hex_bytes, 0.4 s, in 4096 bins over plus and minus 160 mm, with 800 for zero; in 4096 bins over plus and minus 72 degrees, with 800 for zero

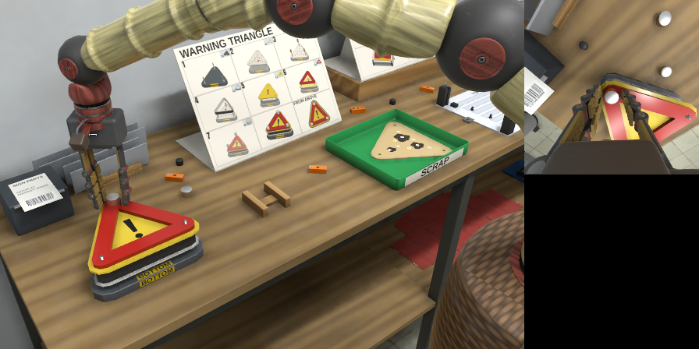R -301 613 858, 0 100 0, 100 0 -6, 38. Base. Camera 709, -1 55 83, 100 1 0

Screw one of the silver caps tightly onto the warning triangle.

8028037707FE8007F2B6A800800800
